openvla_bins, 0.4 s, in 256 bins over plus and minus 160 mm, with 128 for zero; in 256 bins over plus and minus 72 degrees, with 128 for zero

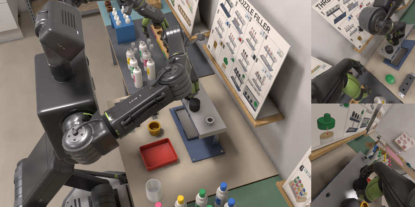R 132 -52 1304, 5 68 73, 38 67 -64, 33, tips 15 21 124, 24 68 125, 6 70 125, -10 42 56, -22 42 51. L -2 -286 1391, 5 67 74, -100 -3 9, 46, tips 16 -16 124, 24 -77 126, 6 -77 125, -10 -40 66, -21 -39 60. Base. Camera 1151, -5 -67 -74

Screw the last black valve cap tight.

128 128 127 131 159 161 48 128 128 128 128 128 128 128 128 128 128 128 128 128 128 128 128 128 128 128 128 128 122 128 128 128 128 128 128 128 128 128 128 128 128 128 128 128 128 128 128
